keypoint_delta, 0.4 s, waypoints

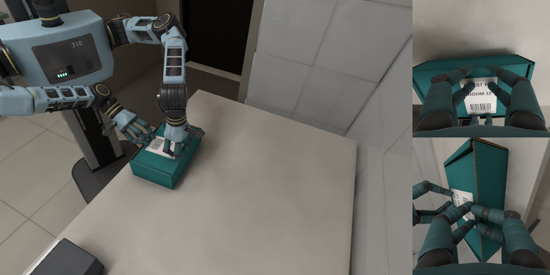R -192 614 567, 71 62 -35, -55 79 27, 0, tips 19 -19 131, 19 -8 117, -19 -2 119, -19 -20 131. L -67 593 507, 3 100 -2, -45 0 -89, 23, tips 18 20 131, 19 -20 131, -19 -19 131, -19 20 131. Base. Camera 684, 3 72 69, 100 -4 0

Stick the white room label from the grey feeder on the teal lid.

R504515498524465488478533512t500500500i500550516m500540515r500500500 L501504499498499497503499505t500500501i500500500m500497502r500503501 B500500500
